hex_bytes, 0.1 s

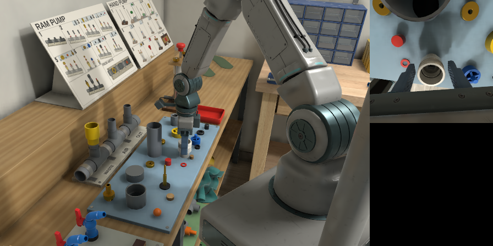R 22 601 950, 0 100 0, 5 0 100, 60. Base. Camera 1433, 2 48 88, 100 -4 0

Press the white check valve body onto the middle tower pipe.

8097FC7FD800800800D23800800800
